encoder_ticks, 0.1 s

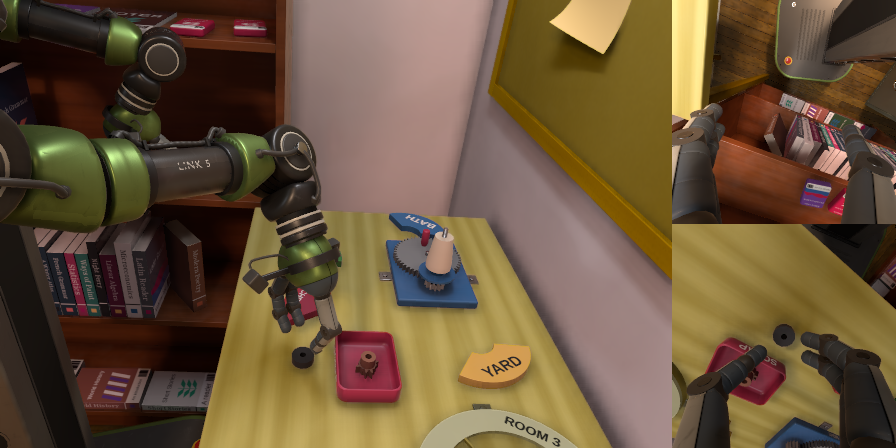R joints -33 -19 97 -39 -87 -75, 309 -153 861, 0 0 -100, -40 92 0, 37, tips 0 -28 145, 12 27 146, -12 26 147. L joints 0 -46 121 0 -109 0, 106 221 913, 10 0 -100, -100 0 -10, 126, tips 0 75 145, 12 -74 147, -12 -74 147. Torso joints 815. Camera 174 -642 1339, 28 81 -51, 96 -28 7
1670,1831,3157,1603,1055,1192,37,0,-28,145,12,27,146,-12,26,147,2051,1522,3421,2046,810,2044,126,0,75,145,12,-74,147,-12,-74,147,815

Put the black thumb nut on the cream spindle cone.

1672,1837,3128,1601,1074,1205,37,0,-27,145,12,27,146,-12,27,147,2051,1522,3421,2046,810,2044,126,0,75,145,12,-74,147,-12,-74,147,815
